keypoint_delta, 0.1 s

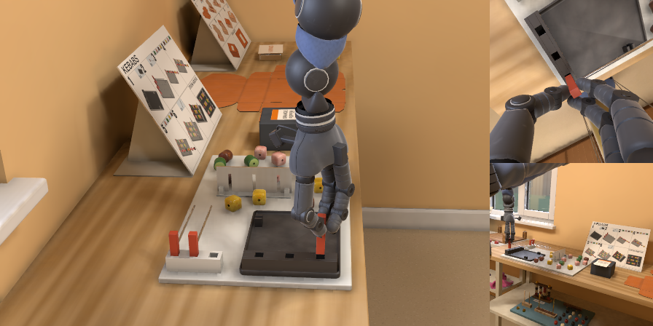R 106 535 966, 8 99 8, 65 -11 75, 0, tips 0 -12 175, 15 16 178, -15 4 175. Base. Camera 651, -2 40 92, 100 4 0

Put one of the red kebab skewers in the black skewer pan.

R500502500500501499500501499t500506497i500491497m500500500 B500500500
